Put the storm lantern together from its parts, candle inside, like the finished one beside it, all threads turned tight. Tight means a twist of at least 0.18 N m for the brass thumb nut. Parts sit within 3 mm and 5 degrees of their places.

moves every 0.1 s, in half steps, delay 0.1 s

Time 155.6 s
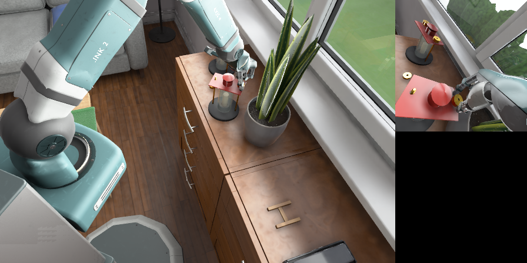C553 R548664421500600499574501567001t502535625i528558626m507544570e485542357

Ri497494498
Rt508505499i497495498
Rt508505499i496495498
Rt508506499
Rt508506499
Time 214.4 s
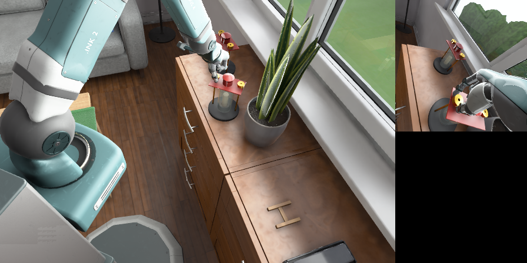C553 R525663430499600498563502577002t503533624i527558626m507543570e476538361

Rt511505499i494496498
Rt511506498i493495497
Rt511507498i494494498
Rt510508498i495493498
hold
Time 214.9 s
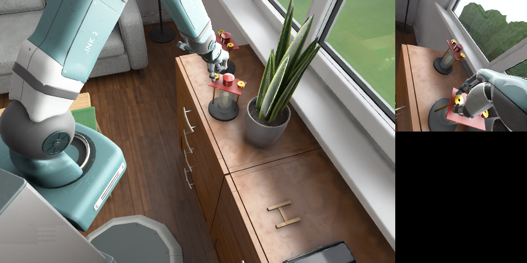C553 R525663430499600498563502577009t511529625i518563626m507543570e476538361

Rt503498500i497502500
Rt502495500i499505500
Rt500495500i500505500
Rt495497500i505502500
Rt488501500i511498500
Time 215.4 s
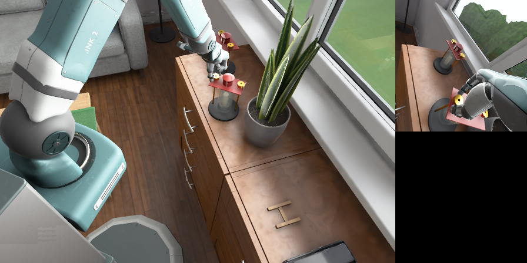C553 R525663430499600498563502577016t515525625i516568626m507543570e475538361

Rt485506500i514494500
Rt488508499i511493499
Rt496509499i505492499
Rt504510499i498491498
Rt507510499i494490498
